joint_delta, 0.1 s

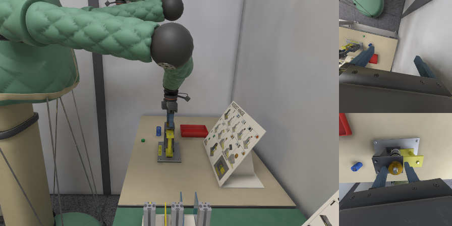R joints 85 19 -113 107 -103 68 81, 623 81 172, 0 0 -100, 19 -98 0, 47. L joints 99 -7 63 137 64 102 46, 302 578 641, 0 0 -100, 0 100 0, 110. Torso joints 864. Base. Camera 586 -992 602, 3 94 -33, 100 -2 3

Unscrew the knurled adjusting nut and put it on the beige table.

R480508524499488522777500 L500500500500500500500500 B500500500
